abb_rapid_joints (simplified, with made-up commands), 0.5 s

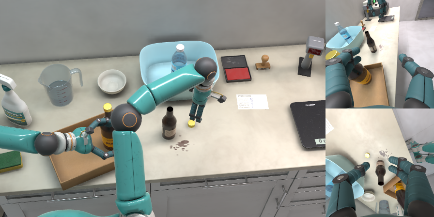R joints 155 26 110 76 49 94 -36, 468 -482 226, 0 0 -100, -87 49 0, 42, tips 0 -31 145, 12 28 146, -12 28 146. L joints 124 48 -63 126 -115 46 -50, 379 -172 238, 28 -86 -42, -95 -20 -22, 88, tips 0 53 146, 12 -52 147, -12 -52 147. Torso joints 399. Camera -491 -222 1630, 57 -8 -82, -10 -99 2
T_ROB_R: MoveAbsJ [155.2,25.9,110.4,76.1,49.0,93.5,-36.4], v10, fine, tool0;
T_ROB_R: g_MoveTo 42.2;
T_ROB_R: Set_thumb [0.0,-31.5,144.7];
T_ROB_R: Set_index [11.5,27.8,145.7];
T_ROB_R: Set_middle [-11.5,27.8,145.7];
T_ROB_L: MoveAbsJ [123.9,48.0,-62.5,125.9,-115.1,46.4,-49.7], v10, fine, tool0;
T_ROB_L: g_MoveTo 88.3;
T_ROB_L: Set_thumb [0.0,53.5,145.7];
T_ROB_L: Set_index [11.5,-51.9,147.0];
T_ROB_L: Set_middle [-11.5,-51.9,147.0];
Set_torso [399.0];

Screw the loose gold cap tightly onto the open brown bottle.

T_ROB_R: MoveAbsJ [150.7,26.9,118.4,73.9,50.6,87.1,-52.6], v150, fine, tool0;
T_ROB_R: g_MoveTo 48.0;
T_ROB_R: Set_thumb [0.0,-33.1,145.9];
T_ROB_R: Set_index [11.5,32.0,146.9];
T_ROB_R: Set_middle [-11.5,32.0,146.9];
T_ROB_L: MoveAbsJ [120.0,26.2,-67.2,121.1,-146.5,69.0,-20.2], v200, fine, tool0;
T_ROB_L: g_MoveTo 88.5;
T_ROB_L: Set_thumb [0.0,53.6,145.7];
T_ROB_L: Set_index [11.5,-52.3,147.0];
T_ROB_L: Set_middle [-11.5,-52.3,147.0];
